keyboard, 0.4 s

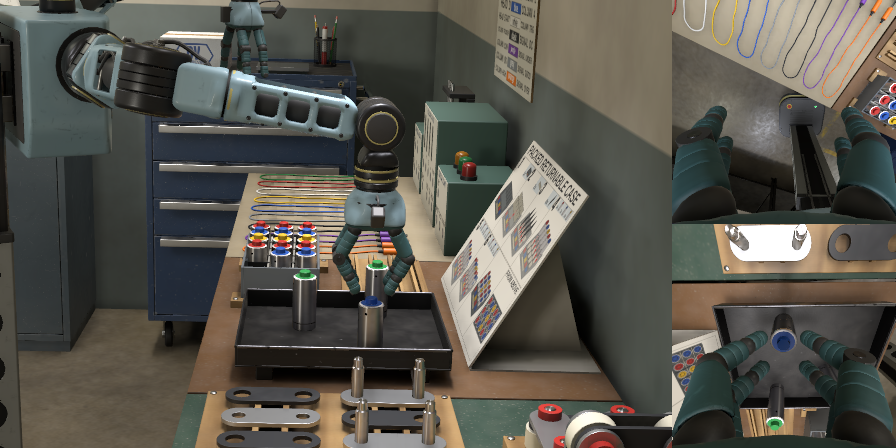R 63 462 1442, 0 100 1, -100 0 -2, 32, tips 18 -24 131, 19 24 131, -19 25 131, -19 -24 131. L -181 266 2235, 0 100 0, 44 0 -90, 112, tips 19 66 131, 19 -66 131, -19 -66 131, -19 66 131. Base. Camera 603, 1 26 97, 100 -3 0

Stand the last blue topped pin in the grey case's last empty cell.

R> f32 x10 thumb 0 6 0 index 0 -4 0 middle 0 -4 0 ring 0 6 0
